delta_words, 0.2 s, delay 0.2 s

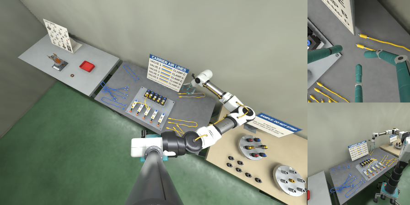R 337 981 513, -25 97 5, 94 25 -21, 45, tips 0 -47 200, 17 10 200, -17 10 200. Base. Head -2 69. Camera 1143, -1 93 36, 100 1 0

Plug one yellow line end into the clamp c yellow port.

R down 76 away 1 tipaway 0 close 1t500500500i500500500m500500500 B500500500
